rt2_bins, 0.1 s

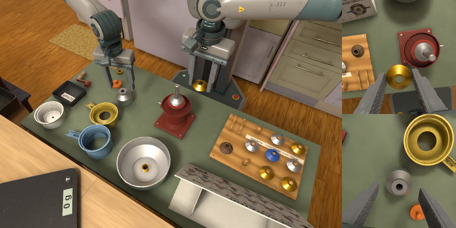R 562 -172 92, 0 0 -100, 35 -94 0, 76. L 516 129 224, 0 0 -100, 1 -100 0, 50. Base. Camera 970 275 716, -51 -28 -82, -50 87 2

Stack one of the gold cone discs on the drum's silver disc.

0 128 128 128 128 128 128 103 132 116 127 128 128 128 168 128 128 128
